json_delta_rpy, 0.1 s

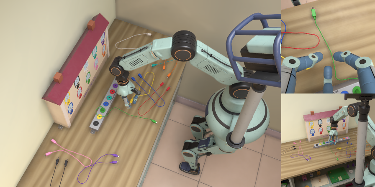R 464 192 907, -34 18 -92, 71 70 -12, 25, tips 0 -20 147, 18 10 147, -18 10 147. Base. Camera 181 937 2420, 15 -47 -87, -93 -37 4

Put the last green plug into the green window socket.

{"arm": {"position": {"x": -14.2, "y": -1.2, "z": -4.2}, "rotation": {"roll": -4.0, "pitch": 3.1, "yaw": -5.2}}}
